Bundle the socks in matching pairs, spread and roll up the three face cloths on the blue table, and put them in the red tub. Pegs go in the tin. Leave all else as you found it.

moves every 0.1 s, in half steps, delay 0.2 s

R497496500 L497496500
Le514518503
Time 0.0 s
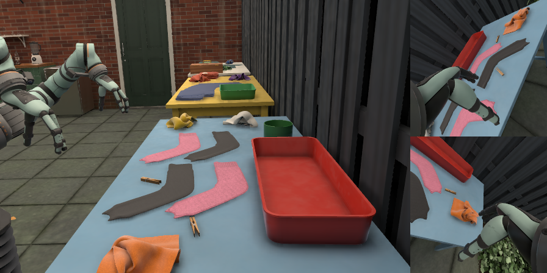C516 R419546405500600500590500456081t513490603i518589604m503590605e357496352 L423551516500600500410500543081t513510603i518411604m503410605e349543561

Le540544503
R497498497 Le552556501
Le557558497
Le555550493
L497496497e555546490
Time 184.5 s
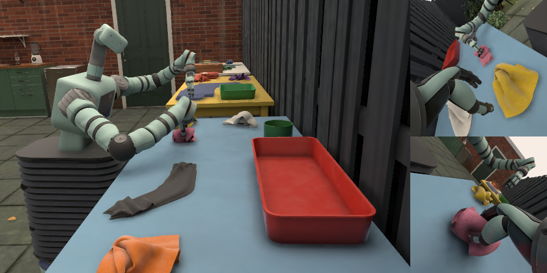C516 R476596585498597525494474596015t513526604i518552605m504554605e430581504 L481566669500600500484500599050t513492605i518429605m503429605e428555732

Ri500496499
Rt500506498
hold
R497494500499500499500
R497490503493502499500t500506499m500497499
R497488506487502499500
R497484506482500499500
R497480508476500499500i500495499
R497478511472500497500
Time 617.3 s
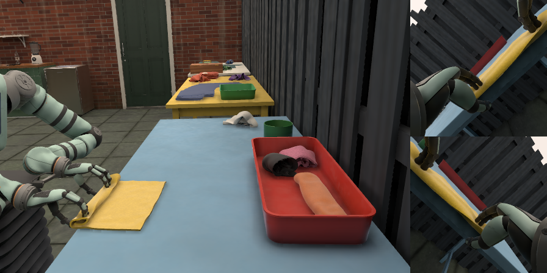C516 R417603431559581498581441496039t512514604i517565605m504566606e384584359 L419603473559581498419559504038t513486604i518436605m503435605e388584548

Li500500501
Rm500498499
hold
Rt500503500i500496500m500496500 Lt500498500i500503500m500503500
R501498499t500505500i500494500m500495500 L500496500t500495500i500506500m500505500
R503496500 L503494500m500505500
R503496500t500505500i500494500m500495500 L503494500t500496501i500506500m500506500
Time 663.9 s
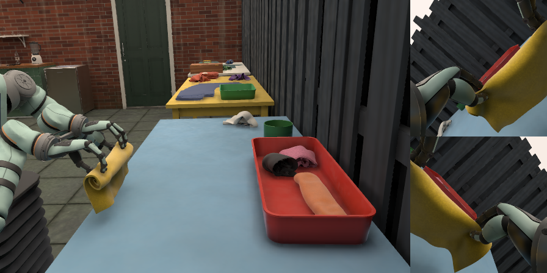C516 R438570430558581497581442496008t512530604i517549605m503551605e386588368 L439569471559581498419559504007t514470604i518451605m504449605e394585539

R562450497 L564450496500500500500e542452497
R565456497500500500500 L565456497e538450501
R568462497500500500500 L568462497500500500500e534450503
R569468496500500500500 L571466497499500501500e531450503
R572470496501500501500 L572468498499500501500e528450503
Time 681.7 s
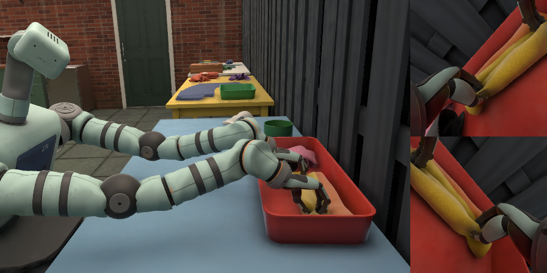C516 R561596417530595498595470496007t512530604i518549605m503550605e455573399 L563597458530595498405530504006t513470604i518452605m503450605e459575484

hold
hold
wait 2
R496496499 L496492501
R494492497 L496488501
R492486497 L496482501
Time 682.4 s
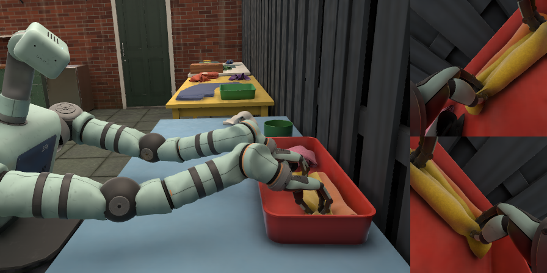C516 R563596416533594498594467496007t512530604i518549605m503551605e455574398 L564597458533594498406533504006t513470604i518452605m503450605e458575485

R490482499 L494476500
R489476500501500501500 L492472500501500501500
R487472501 L490472501
R484474504500500506500 L486474506500500506500
R479476507500500511500 L483476509500500511500
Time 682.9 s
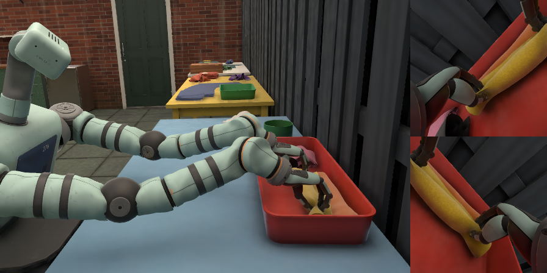C516 R562592416532595499595468496007t512530604i518549605m503550605e455574398 L564592458532595499406533504006t513470604i518452605m503450605e459574484

R475478509501500513500 L482478510501500513500
R472482509501500513500 L477482511501500513500
R470490507500500514500 L475490509500500514500
R472494506500500517500 L473496504501500518500
R470496504501500521500 L470496501501500521500
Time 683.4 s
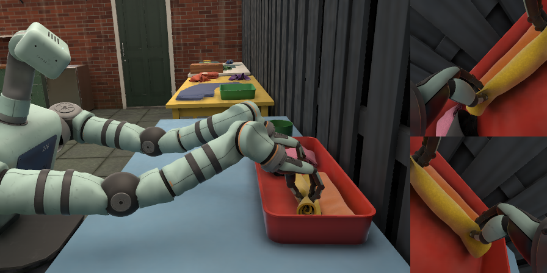C516 R556587418522597499597478495007t512530604i518549605m503550605e455572400 L560587461523597499403523505006t513470604i518452605m503450605e459570484

R467498499500500523500 L467498502501500521500
R467500499500500523500 L466500500501500521500
R469500500500500523500 L467500502500500523500
R469500500500500523500 L469500500501500524500
R469504500501500524500 L469502500501500524500
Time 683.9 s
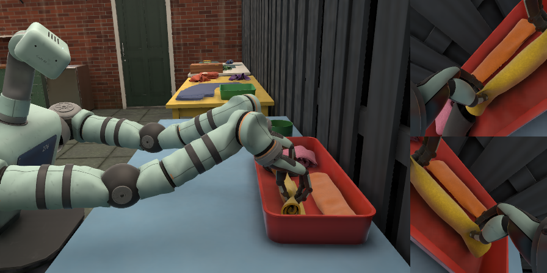C516 R549588419503600500600497495007t512529604i518548605m503549604e455568402 L552588461503600500400503505006t513470604i518452605m503450605e460567483

R475504500503500520500 L473504501501500518500
R480506500501500516500 L480506503501500516500
R483506500499500510500 L483506503500500511500
R486504500500500506500 L484504504500500506500
L487502501500500503500
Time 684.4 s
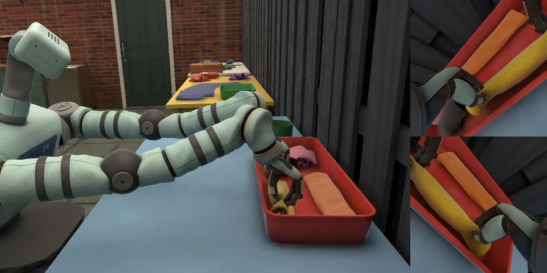C516 R543590419484599501599516495007t512529604i518548605m503549604e456560403 L547590461484599501401484504006t513470604i518452605m503451605e460556483

hold
hold
hold
hold
R492498497
R489498497
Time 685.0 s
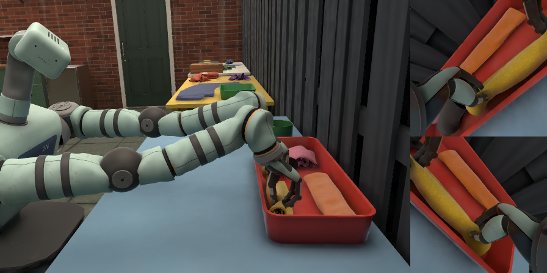C516 R543591419483599501598517495007t512529604i518548605m503549604e456559403 L546590461483598501402483504006t513470604i518453605m503451605e460555483

hold
hold
hold
L486494503
R492496500499500501500 L483492503
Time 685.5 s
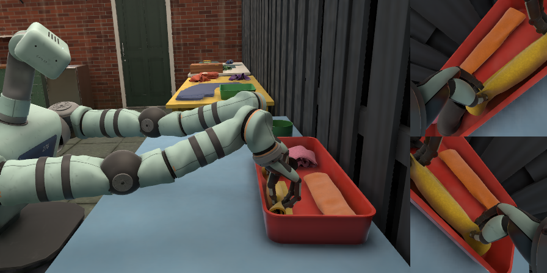C516 R542591419483599501598517495007t512529604i518548605m503549604e456561403 L547590461483598501402483504006t513470604i518453605m503451605e460555483

L484490501500500503500
R492494500 L486492503
R494498500500500497500 L490498501501500499500
R501502499500500494500 L500506500500502494500
R506504497500500494500 L507512501500500492500
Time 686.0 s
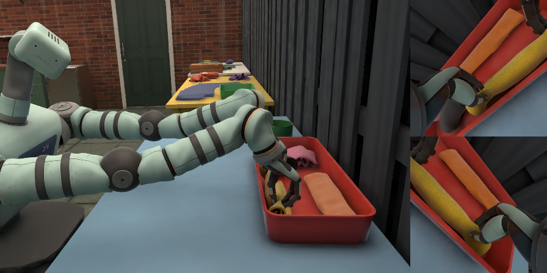C516 R542591419483598501598517495007t512529604i518548605m503549604e456559403 L545589461482598501402482504006t513470604i518453605m503451605e460558482

R506506497499500493500 L508512503499500490500
R506506497500500492500 L508510500499500490500
R507506499500500492500 L508510500499500490500
R504506496500500492500 L506508500500500492500
R500506497500500492500 L501508501501500493500
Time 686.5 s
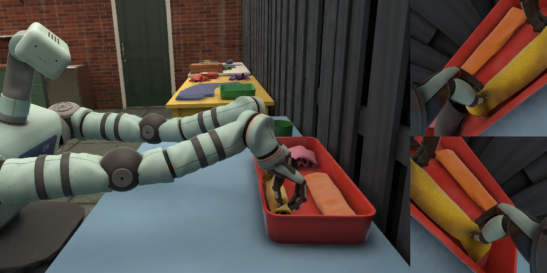C516 R546593419489599500599511495007t512529604i518548605m503549604e456559402 L549593461490599500401490505006t513470604i518452605m503450605e460560483

R497506500500500494500 L499506501500500494500
R494502500499500496500 L497504500499500496500
R493500499500500497500
hold
hold
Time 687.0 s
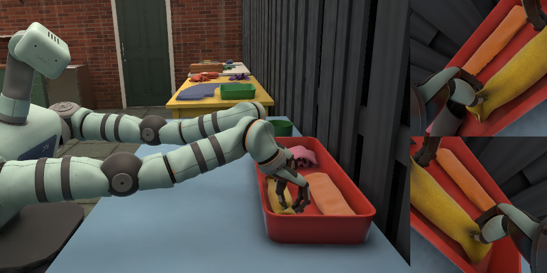C516 R548595419494600500600506495006t512530604i518548605m503549604e456562402 L552595461495600500400495505006t513470604i518452605m503450605e460561483

hold
hold
L490498501
L489498503
hold
hold
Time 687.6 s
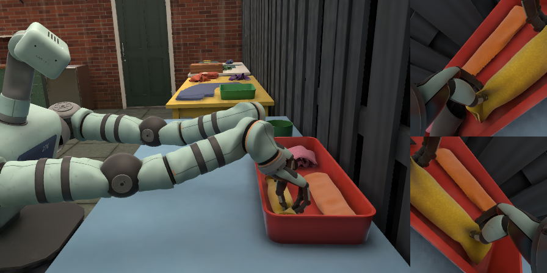C516 R548595419494600500600506495006t512530604i518548605m503549604e456562402 L552595461495600500400495505006t513470604i518452605m503450605e460562483

hold
R493498499t501508497i499495498 L494498500t500491497i499506498m500502499
R496498499500500497500t501503499i500499499m500501500 L497498500500500497500t500496499i499502499m500500499
R497496497t501496500i500505500m500504500 L496496501t500504500i499495500m500496500
R496498499500500497500t501496501m500503501 L496496501500500497500i500496500m500498500
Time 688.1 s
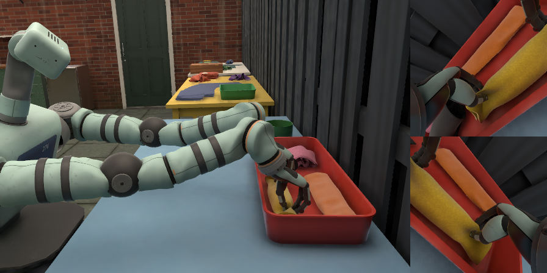C516 R549595419495600500600505495007t512530604i517548605m503550604e456562402 L552595461495600500400495505006t513470604i518452605m503450605e460563483

R496496499t501492501i500508501m500506501 L496496501t500508500i500493500m500494500
R496498499500500497500i500505501m500503501 L496498501500500497500t500505500i500496500m500498500
R496496499t500492500i500504500m500504500 L496496501t500508500i500495500m500496500
R496498499500500497500t500495500i500501500m500501500 L496498499500500497500
R494496497t500494500i500503500m500503500 L494496500t500507500i500497500m500496500
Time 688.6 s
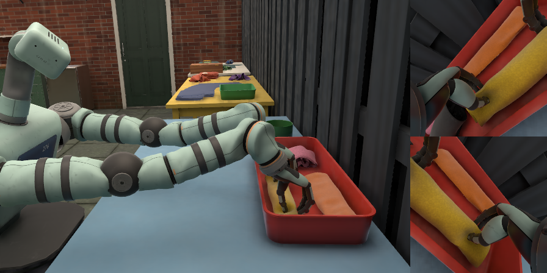C516 R550595419497600500600503495021t513522605i518557606m503556606e456562402 L553595461497600500400497505020t513477604i518444605m503445605e460563483

R494496497500500497500t500495500m500503500 L496496501500500497500t500502500i500498500
R496496499 L496496501499500496500
R494498500500500497500t500498500 L494496500t500498500
Rt500500499
Rt500501500 L493498501
